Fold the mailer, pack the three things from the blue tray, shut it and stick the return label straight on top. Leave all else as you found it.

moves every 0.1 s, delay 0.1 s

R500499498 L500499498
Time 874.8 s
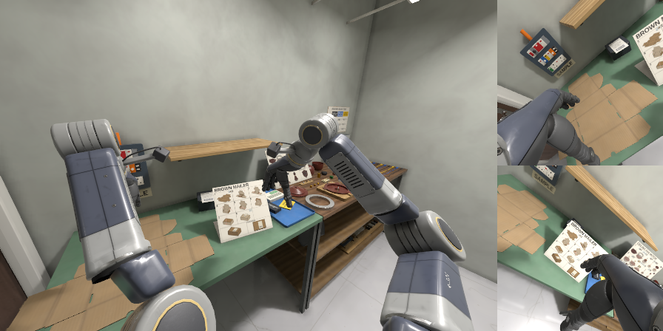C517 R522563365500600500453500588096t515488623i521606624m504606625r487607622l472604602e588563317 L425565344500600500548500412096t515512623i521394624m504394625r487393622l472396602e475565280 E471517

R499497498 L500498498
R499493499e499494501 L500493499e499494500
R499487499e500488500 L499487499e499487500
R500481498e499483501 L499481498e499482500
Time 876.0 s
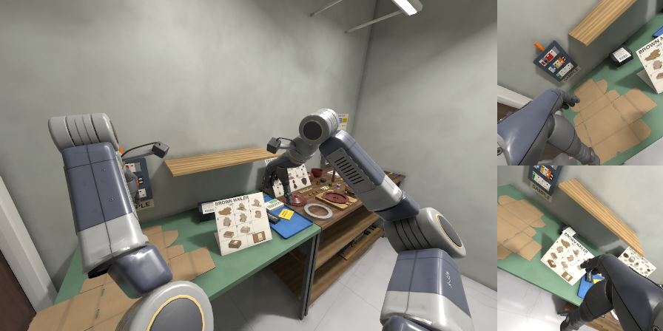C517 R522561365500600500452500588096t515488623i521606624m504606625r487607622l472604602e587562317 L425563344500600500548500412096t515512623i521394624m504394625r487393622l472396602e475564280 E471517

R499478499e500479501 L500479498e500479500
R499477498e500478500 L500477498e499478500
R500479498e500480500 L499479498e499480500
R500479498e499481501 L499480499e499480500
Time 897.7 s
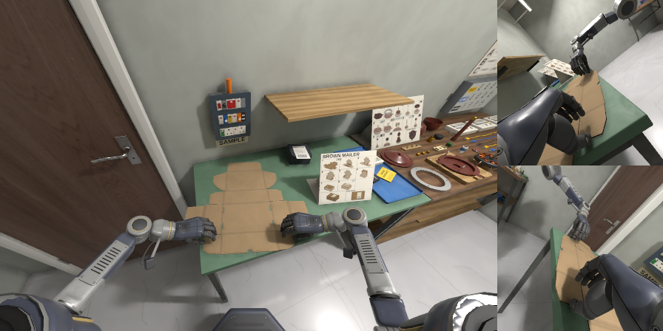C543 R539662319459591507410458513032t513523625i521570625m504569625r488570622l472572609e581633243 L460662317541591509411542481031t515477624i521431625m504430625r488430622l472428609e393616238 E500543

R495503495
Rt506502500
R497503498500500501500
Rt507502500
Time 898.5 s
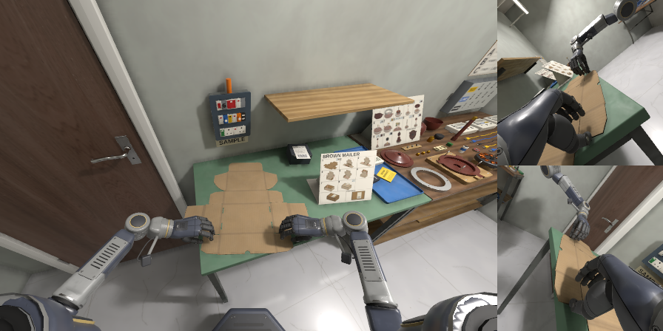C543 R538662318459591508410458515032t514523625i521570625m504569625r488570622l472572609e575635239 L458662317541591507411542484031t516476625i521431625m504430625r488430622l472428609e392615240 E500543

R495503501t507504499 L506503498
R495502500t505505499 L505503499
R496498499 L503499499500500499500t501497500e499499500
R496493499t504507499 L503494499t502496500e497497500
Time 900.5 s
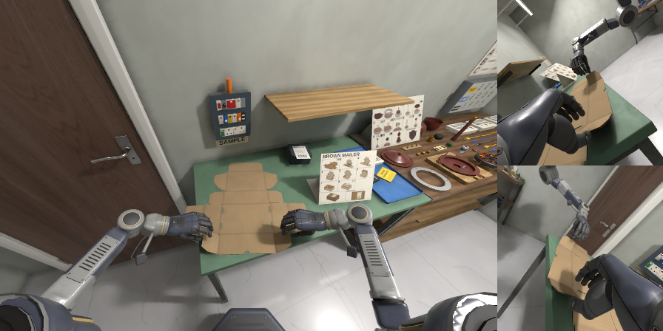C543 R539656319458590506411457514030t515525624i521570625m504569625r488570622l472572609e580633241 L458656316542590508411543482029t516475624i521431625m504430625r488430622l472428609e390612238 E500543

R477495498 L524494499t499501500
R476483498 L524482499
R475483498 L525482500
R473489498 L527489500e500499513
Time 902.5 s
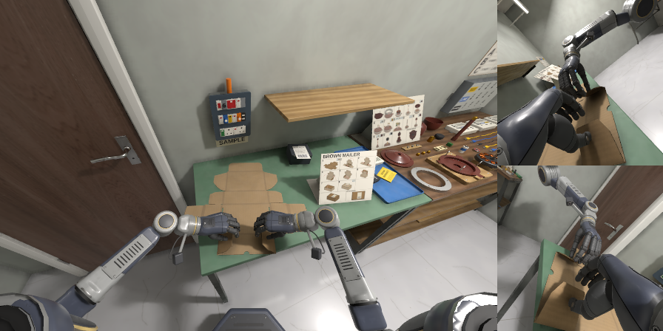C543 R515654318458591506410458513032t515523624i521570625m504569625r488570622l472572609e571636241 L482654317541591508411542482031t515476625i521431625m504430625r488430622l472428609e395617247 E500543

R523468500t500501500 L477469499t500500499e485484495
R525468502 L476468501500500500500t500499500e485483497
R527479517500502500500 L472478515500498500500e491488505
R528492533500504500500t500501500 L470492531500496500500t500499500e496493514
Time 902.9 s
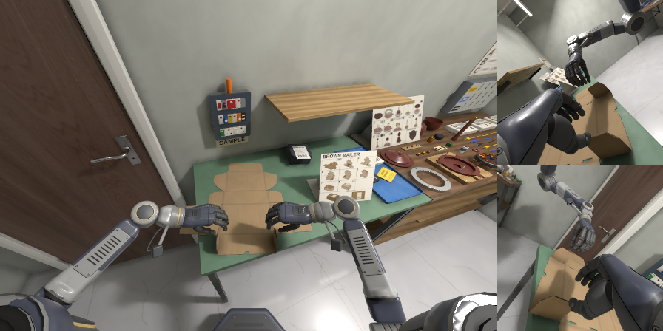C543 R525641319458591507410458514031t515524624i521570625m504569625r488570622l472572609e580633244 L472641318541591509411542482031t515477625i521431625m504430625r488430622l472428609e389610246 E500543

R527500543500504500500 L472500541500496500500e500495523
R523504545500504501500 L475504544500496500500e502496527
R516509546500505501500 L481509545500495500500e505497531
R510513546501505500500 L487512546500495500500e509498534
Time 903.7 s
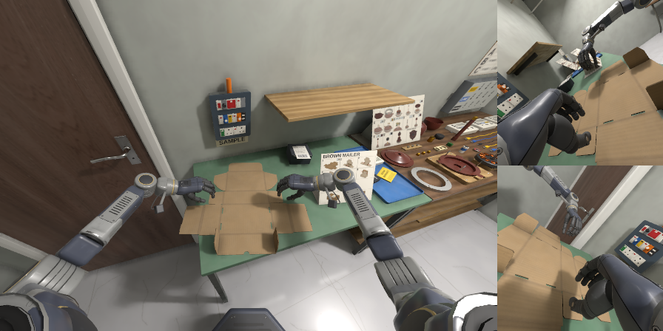C543 R539648359459590512413457525031t515524624i521570625m504569625r488570622l472572609e591618272 L456648357540590513415543470030t515476624i521431625m504430625r488430622l472428609e393607269 E500543

R504527529 L495525528501497500500e520501526
R502532512 L497532512e517506515
R501527502500501500500 L499527502
R501517498 L500516499
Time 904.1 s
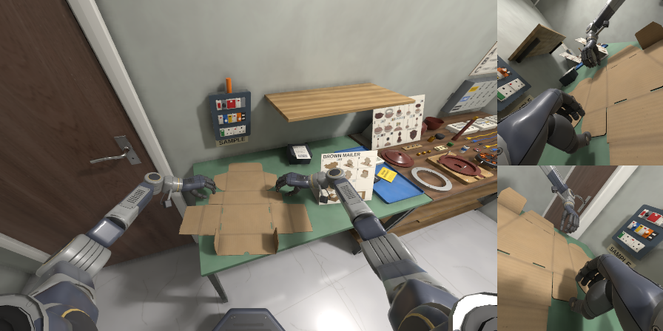C543 R541660370460591513414458528031t515524624i521570625m504569625r488570622l472572609e586613283 L454660367540590515416543467030t515476624i521431625m504430625r488430622l472428609e401607280 E500543

R500508498 L500507499
hold
hold
hold
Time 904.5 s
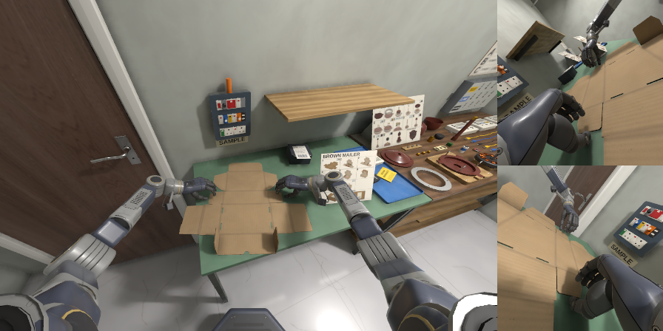C543 R541662371460591513414458529030t515525624i521570625m504569625r488570622l472572609e584613285 L453662368540590516416543467029t515474624i521431625m504430625r488430622l472428609e403608281 E500543

R494501497500501500500 L505501499t500502500
R489501496t499498500 L510501500
R488501497 L512501499500501500500
R490500498 L511501499t500503501
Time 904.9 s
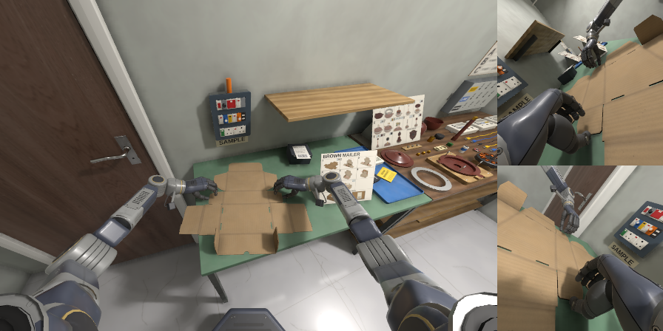C543 R538662370460591514414458530029t515525624i521570625m504569625r488570622l472572609e584615283 L456662369540590516416543467029t515475624i521431625m504430625r488430622l472428609e404608281 E500543

R492501498 L508501498
R495501498t502501500 L506501498
R497498498t503503500 L504498499t503497500
R497493499t504505500 L503494499t504496500
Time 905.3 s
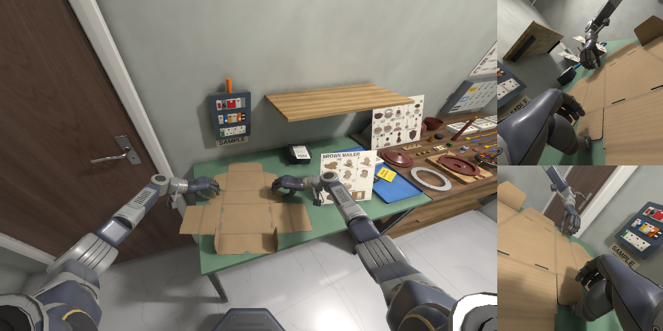C543 R536662370460591514414458530035t512520624i521570625m504569625r488570622l472572609e584615283 L458662369539591515415542468035t512480625i521431625m504430625r488430622l472428609e404608282 E500543

R497488498t504506500 L503488498t504494500
R497484497t504508500 L504484497t504492499
R494483497t504509500 L507483497t504491499
R491482498t504510499 L509482498t504490499
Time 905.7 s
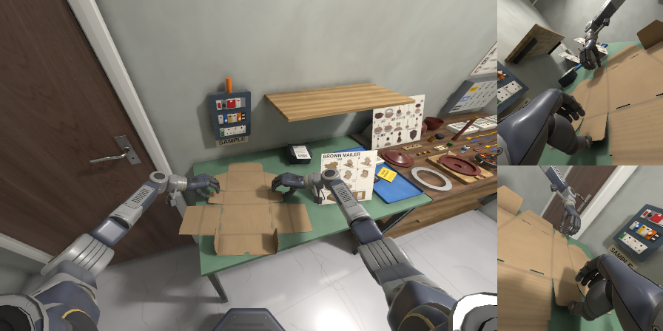C543 R535657369460591514414458530036t514519625i521570625m504569625r488570622l472572609e585615282 L458657368539591515415542468036t514481625i521431625m504430625r488430622l472428609e403608281 E500543

R487482498t504512499e502496502 L514481499t504489498e496492504
R482482498t505513498 L519482499t504488498
R477485498t505514498 L524485498t504487498
R474489498t505514497 L526489499t503487498
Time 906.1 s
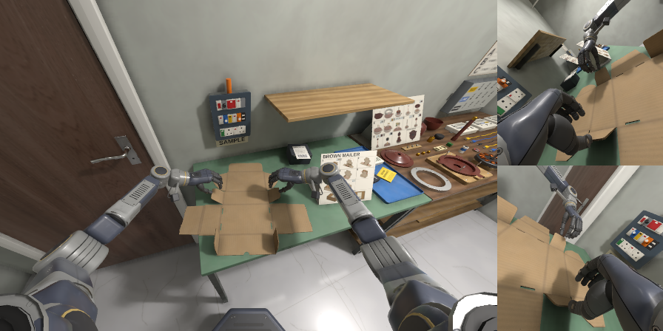C543 R531650370461591514414458530035t514519625i521570625m504569625r488570622l472572609e586614283 L462650369539591516415542467035t515480625i521431625m504430625r488430622l472428609e400605282 E500543

R483490499t504511498 L518490499t503489498
R498489500t502504499 L503490499t501496499
R519495499t498495501 L482496498t499504501
R532509498t497492501 L468508497t498508502e495500495
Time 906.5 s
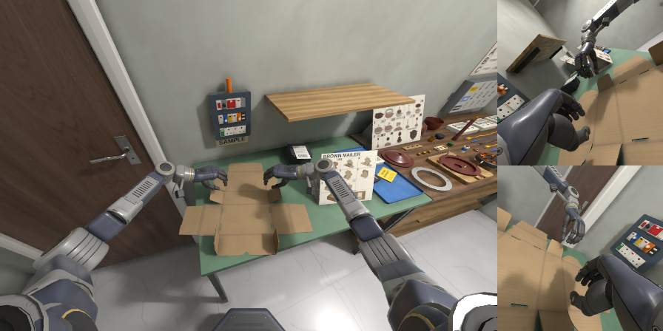C543 R526644369460591513414458529021t518534623i521570625m504569625r488570622l472572609e585614283 L467645368539591515415542468022t518467623i521431625m504430625r488430622l472428609e400603282 E500543

R532525498t497492501 L469524497500500500500e501504497
R521534500t498495501 L479533498t498505501e509509501
R502526500 L499527499t499502500e511509503
R484511499 L516511500e509505505
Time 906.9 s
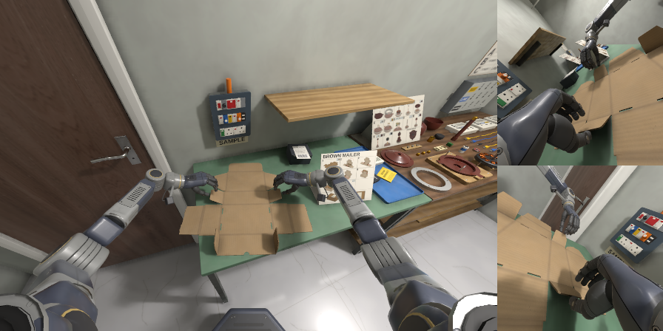C543 R537656370460590513415457530030t515525624i521570625m504569625r488570622l472572609e586614282 L456656368540591515416542467030t516475625i521431625m504430625r488430622l472428609e400606281 E500543

R477494498 L524494499e504500505
R476482497 L524482499e500495505
R475482498 L525482499
R474489498e496498504 L527488499
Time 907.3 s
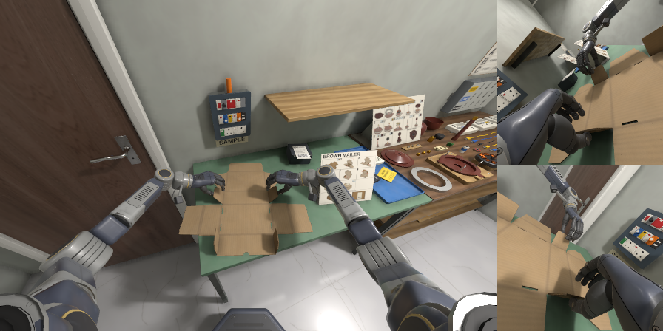C543 R528652369460591514414458530031t515524625i521570625m504569625r488570622l472572609e584615282 L466652368539591515415542468031t515477625i521431625m504430625r488430622l472428609e402606282 E500543

R473497498e494499505 L527496500
R474502499 L526503500t500498500
R477508498t501502499 L523509499
R481512498 L519512499
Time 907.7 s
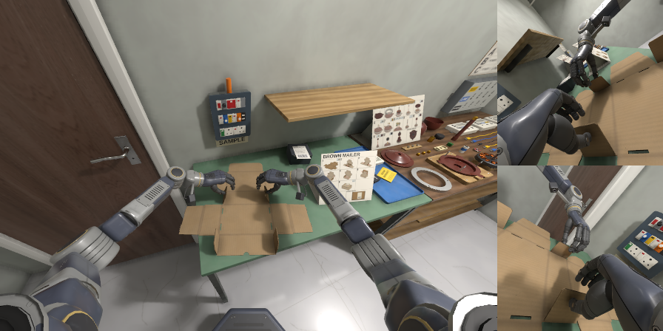C543 R516652369460591513414458530032t514523625i521570625m504569625r488570622l472572609e581616284 L477652368539591515415542468032t515477625i521431625m504430625r488430622l472428609e405606284 E500543

R487515498 L514514499t500497499
R492516499t501502500 L508516499
R496514499 L504514499t501498499
R500511499 L501511499
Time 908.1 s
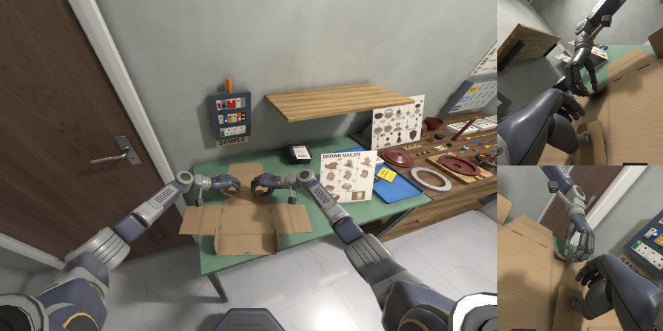C543 R511658369460591513414458530029t515525624i521570625m504569625r488570622l472572609e577617284 L482658369539591515415542468029t515475624i521431625m504430625r488430622l472428609e409609286 E500543

R501505499
Lt500501501
R500500499t500498501 L500500499t500502501
R501498499t500497501 L499498499t500503501e499496503
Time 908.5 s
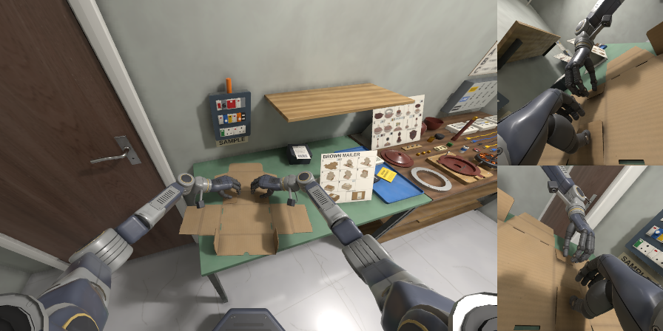C543 R511661369460591514414458530028t516527624i521570625m504569625r488570622l472572609e576618284 L483661369539591515415542468028t515473623i521431625m504430625r488430622l472428609e411610285 E500543

R503488499 L497488499e493493502
R507477499t500497500 L493476499t500504501e489491501
R514471499 L487471499e486489499
R520470499t499499500 L481470498e485487498
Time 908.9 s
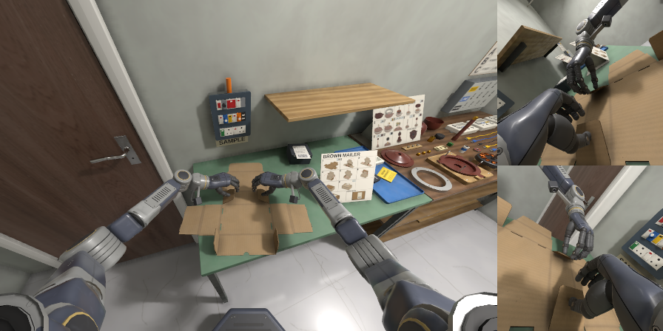C543 R513654369460591514414458530031t515524625i521570625m504569625r488570622l472572609e578617284 L480654368539591515415542468031t515476625i521431625m504430625r488430622l472428609e408608285 E500543

R523468499t499500500 L477468498t500499500e484486497
R525467499t500501500 L474468497e484487496
R533479493t500501500 L468479491e483492489
R541491486500499500500 L461491484500501500500e483498482
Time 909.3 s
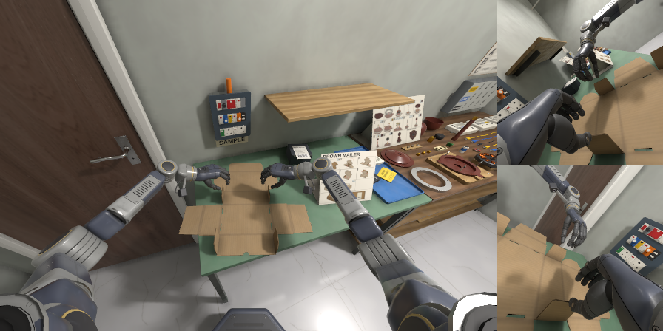C543 R522642369460591514414458530031t515523625i521570625m504569625r488570622l472572609e585614283 L471643368539591515415542468031t515477625i521431625m504430625r488430622l472428609e400602283 E500543

R543498482e518501483 L458498480e484501478
R543501480500499500500e517501482 L458501479500501500500e486502478
R540506477 L461506476e488504476
R537511474500499500500 L464512472499501500500e490506474
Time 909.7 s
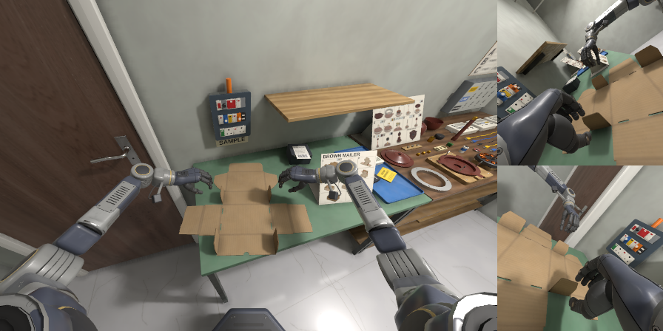C543 R543641361460591514414458529031t515524625i521570625m504569625r488570622l472572609e593615275 L451641360539591515415542469031t515476625i521431625m504430625r488430622l472428609e392602273 E500543

R535516472500498500500 L467516470499502500500e493508474
R533518471 L469517470e495508474
R531520472499499500500 L471519470500501500500e497508475
R528522474 L473522472500501500500
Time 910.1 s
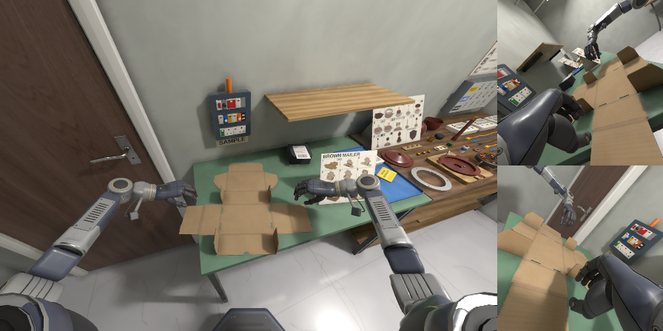C543 R558648349459590514414457527031t515524625i521570625m504569625r488570622l472572609e596619264 L437648347540591514415542470031t515476625i521431625m504430625r488430622l472428609e389606261 E500543

R518527483 L482527482
R508531493 L493531492
R502526498 L498526498
R500516499 L500516500
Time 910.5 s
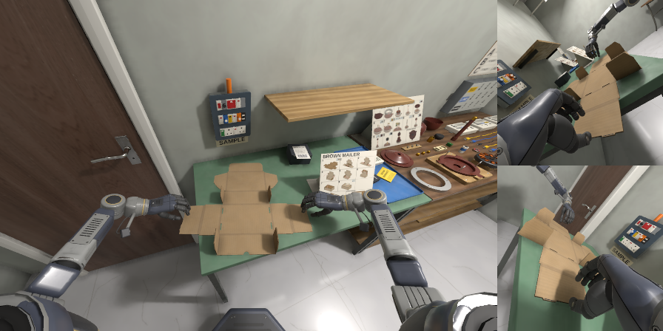C543 R564660343459590513414457527031t515524625i521570625m504569625r488570622l472572609e595622259 L430660341540590514415543470031t515476625i521431625m504430625r488430622l472428609e390610255 E500543

R500506499 L501507499
hold
R500501499
hold
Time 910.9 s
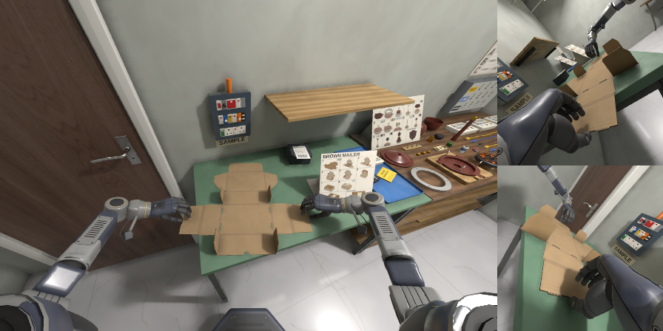C543 R564663343459590513414457527029t515526624i521570625m504569625r488570622l472572609e594622259 L431663341540590514414543470031t515476625i521431625m504430625r488430622l472428609e392612255 E500543

Rt500498500
Rt500497500
R497500499 L502499499e498497502
R493500497t500496501 L506498499500501500500
R490500496t501497501 L509498499
R490501497 L510498499
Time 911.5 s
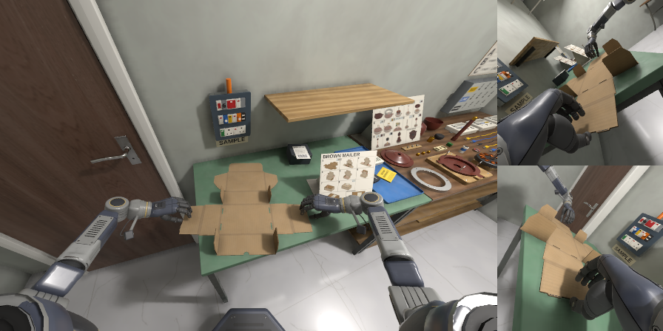C543 R563663343460591513414458527030t514525624i521570625m504569625r488570622l472572609e593623259 L431663341540591514414542471031t515476625i521431625m504430625r488430622l472428609e391611255 E500543

R491498498 L508495499
R494494499 L505492499t501497499
R495489499 L503488500
R496484499t504506499 L504485500t502492499
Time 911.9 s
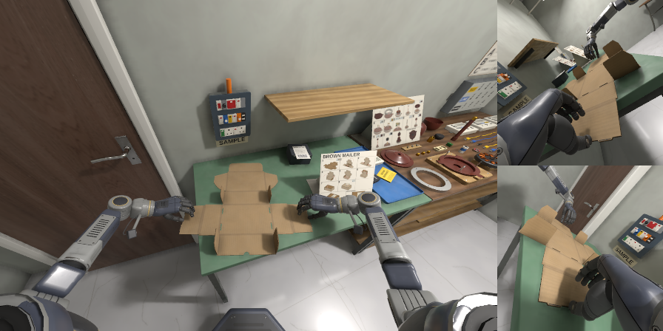C543 R560661342460591513413458527037t513518625i521570625m504569625r488570622l472572609e592624258 L434661341540591513414542471036t513481625i521431625m504430625r488430622l472428609e391611255 E500543

R494482498t504508499e504498499 L506484499t502491499
R492482498t504510499 L509482498t503490498
R489482499t504513499 L512482499t504488498e495495500
R486483499t505515498 L514483499t505487498e496495501
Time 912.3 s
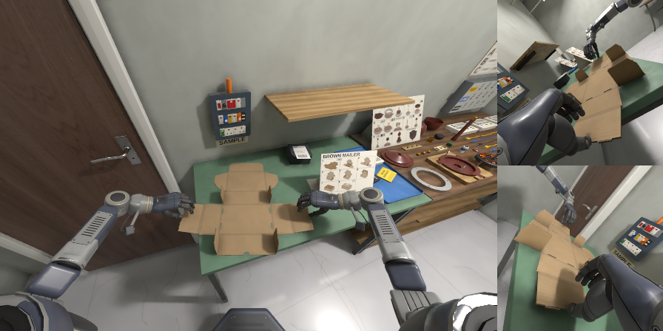C543 R559655342460591513413458527039t513515625i521570625m504569625r488570622l472572609e594623257 L435656341539591514414542471037t512482625i521431625m504430625r488430622l472428609e390610254 E500543

R484485498t505516498 L516486499t505486498e498497501
R482488498t505518497 L518489499t506485498
R480491498t505519497 L519492499t506484498
R480495499t506519497 L519495500t506483497
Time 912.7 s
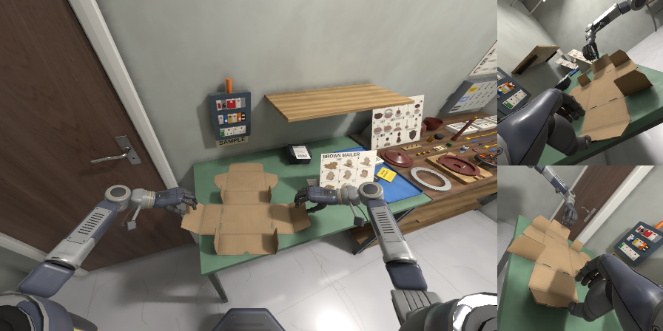C543 R554647343461591513413459527037t513517625i521570625m504569625r488570622l472572609e594623258 L440647341539591514414541471036t512481624i521431625m504430625r488430622l472428609e388607254 E500543

R481499500t505516497 L518498500t506486498
R485500500t503506499 L515500500
R493495499t500498501 L508495499t502500501
R501486498t498492502 L500487498t500505502
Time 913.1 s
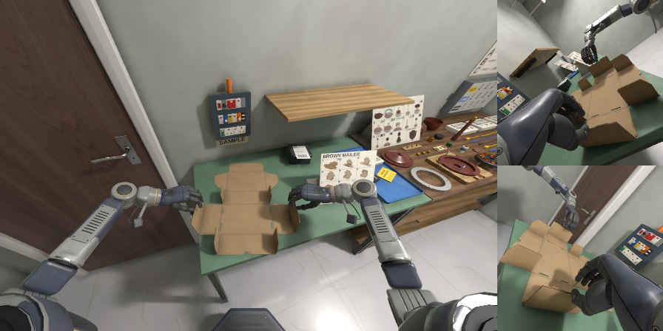C543 R548645342460591512413458527017t519538621i521570625m504569625r488570622l472572609e592624258 L447645341540591513414542471018t518463622i521431625m504430625r488430622l472428609e388608255 E500543

R501478498500499499500t497493502i500498500r500497500l500497500 L500479497504500502500t497505502i500501500r500503500l500503500
R492477497500496495500t497499501i500496499m500498500e511487511 L509477496509501506500t497507502i500503500m500503500e492490496
R485480500499495492500t498496501i500499500m500499500 L516480493513502509500t497506501r500502500
R483485504499494492500t499502500i500498500m500498500 L518487488514502510500
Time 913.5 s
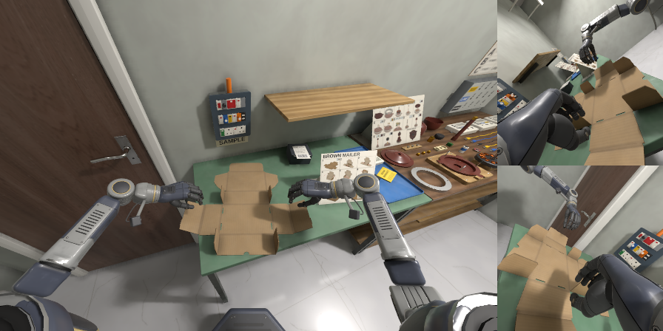C543 R546638342463592511411461525023t516531623i521568625m504569625r488568622l472570609e595621260 L448638340536591519412540474023t517469624i521432625m504431625r488432622l472430609e386605253 E500543

R483491509499494492500t499495501i500500501 L518494483514502510500
R483498515499494492500i500499500 L518501478514502510500
R482502518499494492500 L518506474514502510500e500503477
R482503520499494492500 L518508474514502510500
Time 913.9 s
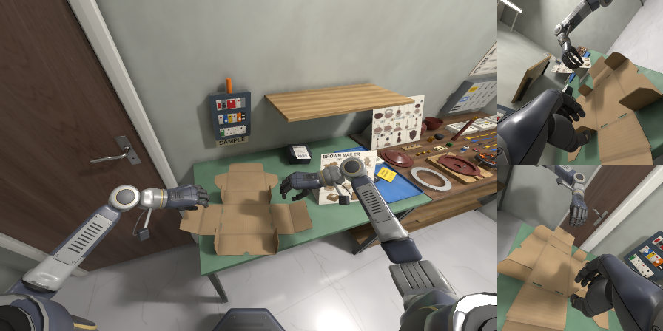C543 R539634346474596506405473517024t515529624i521567626m504567625r488567622l472569609e597614271 L456635334523590537406530485025t515473624i521434625m504433625r488433622l472431609e385605246 E500543

R483504520500495492500 L517508474513502510500
R483504520500495492500 L517509474513502510500
R483505519499494492500 L516511474514502511500
R484508518499494492500 L514513474514502511500e502498477
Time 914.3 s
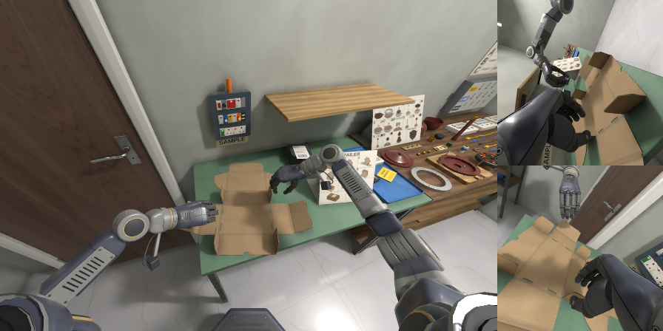C543 R532636355485599503402485509025t515527624i521566625m504567625r488567622l472569609e593606285 L463638324511583555402518492025t515473624i521434625m504433625r488433622l472431609e386607235 E500543

R486512516500495492500 L513514474514502510500e500494480
R487516515500495492500 L513515474513503510500e503497478
R491514511500496494500 L510511480510502508500e506502482
R496506504 L505504490505501504500
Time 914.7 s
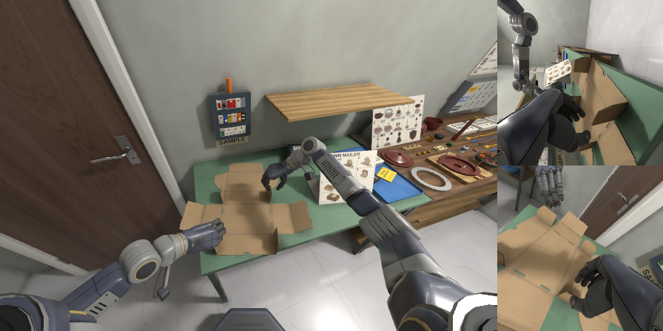C543 R526641363498600500400498501025t515527624i521566625m504567625r488567622l472569609e584599297 L468644314501570571400503498025t515473624i521434625m504433625r488433622l472431609e388607224 E500543

R500501500
L501500499
hold
L500500499
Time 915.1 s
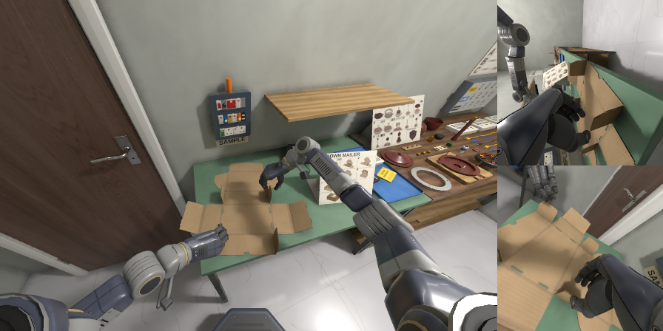C543 R525643364500600500400500499025t515527624i521566625m504567625r488567622l472569609e582598298 L470645311499567574400500498025t515473624i521434625m504433625r488433622l472431609e389607222 E500543

hold
hold
R501500498
R501500498500499500500
hold
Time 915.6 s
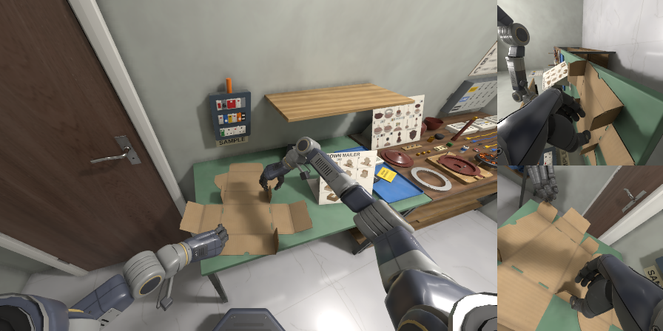C543 R525643364500600500400500499025t515527624i521566625m504567625r488567622l472569609e582598298 L470645311499567574400500499025t515473624i521434625m504433625r488433622l472431609e389607222 E500543

hold
R501510499 L500512499e498498504
R501521499 L501524499e496498507
R500526499500501500500 L502529499e497500509
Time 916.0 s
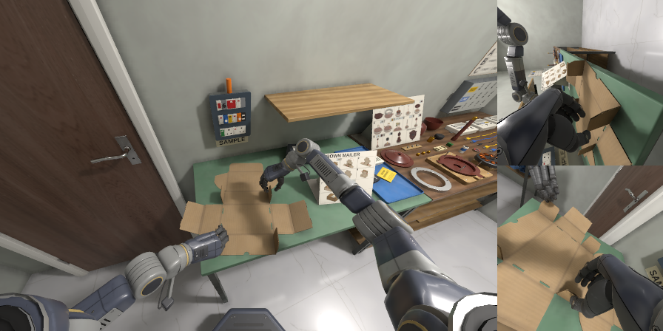C543 R525647364500600500400500498025t515527624i521566625m504567625r488567622l472569609e582599298 L470649311499567574400500498025t515473624i521434625m504433625r488433622l472431609e388607222 E500543

R500524499 L502526499500501500500e498501509
R501514499 L501515499e499500506
R500504498 L500505499e499500503
Le499500501
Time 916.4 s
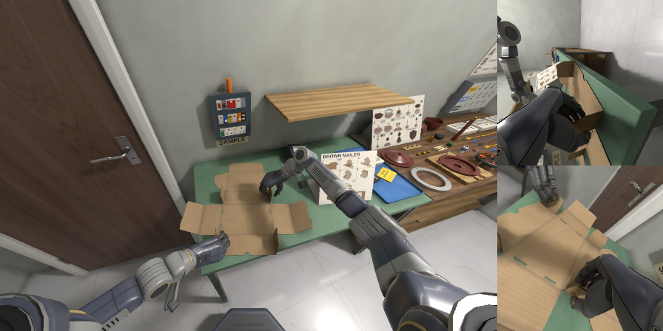C543 R526655364500600500400500499025t515527624i521566625m504567625r488567622l472569609e580602297 L470658311499567574400500499025t515473624i521434625m504433625r488433622l472431609e387607225 E500543

Rt500504500i500496500m500496500r500496500l500496500 Lt500496500i500504500m500504500r500504500l500504500
Rt500505500i500495500m500495500r500495500l500495500 Lt500495500i500505500m500505500r500505500l500505500
Rt500505500i500495500r500495500 Lt500495500i500505500m500505500r500505500
Rt500504500i500495500m500495500r500495500l500495500 Lt500495500i500505500m500505500r500505500l500505500
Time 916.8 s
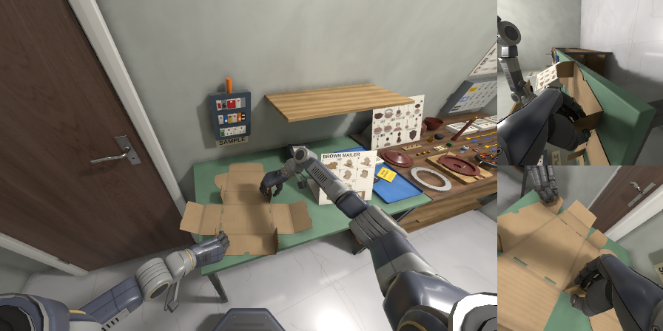C543 R525655364500600500400500499018t515531624i521563625m504563625r488563622l472565609e580602297 L470658311499567574400500499018t515470625i521437626m504437625r488437622l472435609e387607225 E500543

Rt500504500i500495500m500495500r500495500l500495500 Lt500495500i500505500m500505500r500505500l500505500
Rt500504500i500495500m500495500r500495500 Lt500495500i500506500m500505500r500505500
Rt500504500i500495500m500495500r500494500l500495500 Lt500495500i500506500m500505500r500505500l500505500
Rt500504500i500495500m500495500r500495500l500495500 Lt500495500i500506500m500505500r500505500l500505500
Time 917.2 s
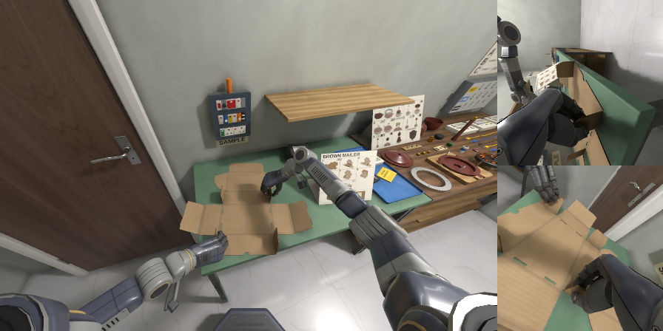C543 R525655364500600500400500499007t515535624i521557625m504558625r488558622l472560609e580602297 L470658311499567574400500499006t515464625i521443626m504443625r488442622l472440609e387607225 E500543

Rt500505500i500494500m500495500r500494500l500495500 Lt500495500i500505500m500505500r500505500
Rt500505500m500495500l500495500 Lt500498499i500502499m500500499r500507500l500507500
Rt500505498i500497498m500499499r500495500l500494500 Lt501488495i499507496m500502498
Rt502517493i499492496m500497498r500497499 Lt502477490i499512494m500504497
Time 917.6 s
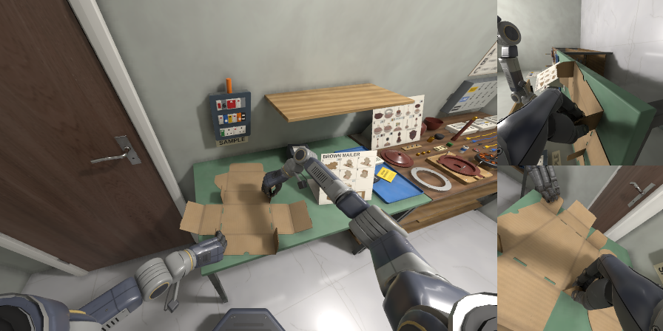C543 R525655364500600500400500499000t515537625i521552626m504553626r487552622l472554609e580602297 L470658311499567574400500499001t515462625i521447626m504446625r487449622l472447609e387607225 E500543

Rt503527487i499487493m500495496r501495498 Lt503470486i499516493m500506497r501504498
Rt504530486i499486494m500494497r501494497l501499500 Lr501505498
Rm501494497l501498499 L500499499499500500500r501505497
R500500499 L500496503492500500500
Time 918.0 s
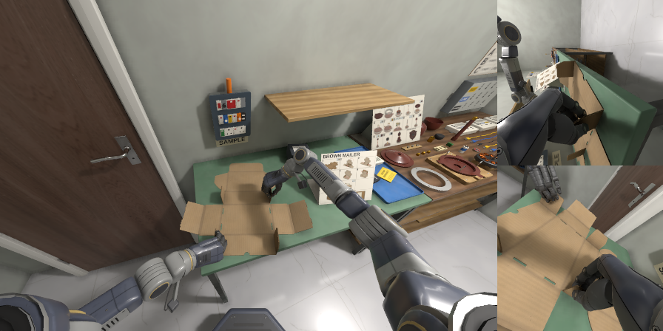C543 R525655364500600500400500499000t515539624i522551625m504552624r487552622l472551609e580602297 L470658312499567574400500499000t517460624i525448625m504448624r488450622l472449609e387607225 E500543

L500493507485500500500
R500501500 L501492509482500499500i494515493r501503498
L501492509482499499500
L501492510482499500500
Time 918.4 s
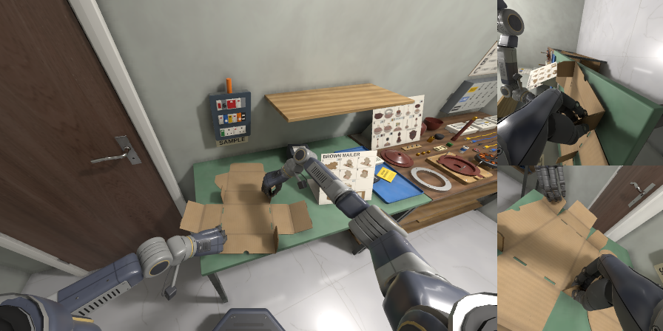C543 R525655364500600500400500499000t516539624i523551625m505552624r487551622l472550609e580602297 L470656314500582558400500499000t517461624i528449625m504449623r488450621l472449609e383602239 E500543

L501493510482500500500i491515493r500503499
L502494511482500500500
L502495512481500500500i492516492
L501497512481500499500
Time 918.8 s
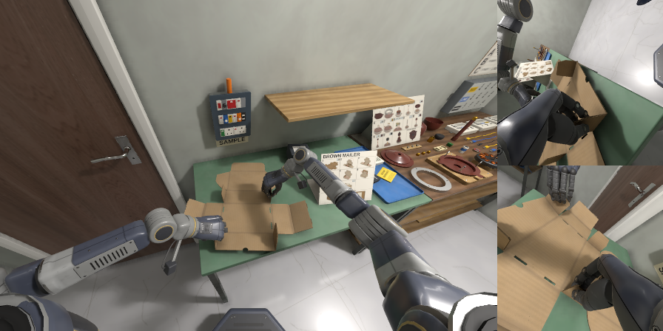C543 R525655364500600500400500499000t516539624i523551625m505552624r487550622l472550609e580602297 L470653318499594534400499499000t517462625i527450625m504449623r487449622l472449609e381594259 E500543

Ri496486493m500496498 L501498513482499499500r501506497
R500500498 L501499513482499499500t504471486i500512495
L501500512481499499500i502510496
L501502513481499500500
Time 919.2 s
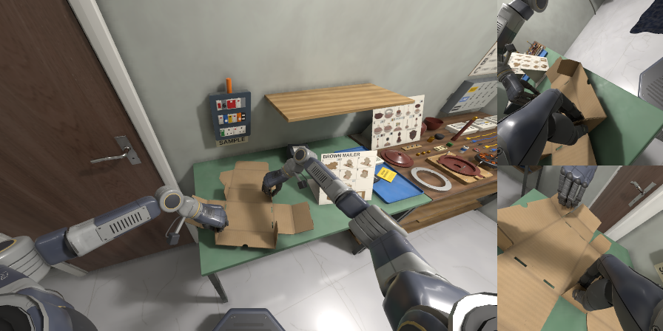C543 R526655364500600500400500499000t515539624i517552625m505552624r487550622l471551609e580602297 L471652322500600507400500500000t515462625i519450625m504448623r487448622l472450609e385591272 E500543

L500503513481499500500i500511495m501504499r501505498l500501500
L500504513481499500500t504469485
L500506512481499500500
L499508512482499500500e524501526
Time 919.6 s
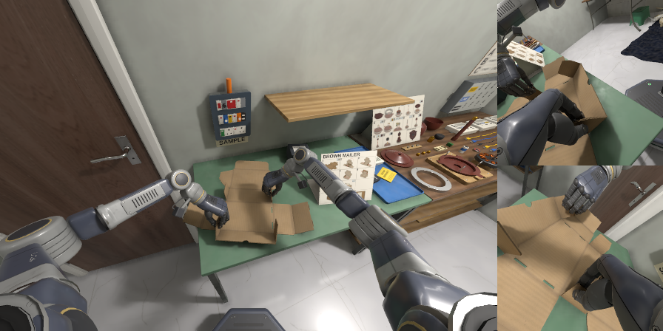C543 R526655364500600500400500499000t515539624i517552625m505552624r487550622l471551609e580602297 L471652327500598478400500500000t515462624i519450625m504448624r487448622l472450609e393591283 E500543

L499511511484499500500
L499512509495499501500
L499514506507499501500t503471486i500513494m500505498r501504498l501501500
L498516504514499501500
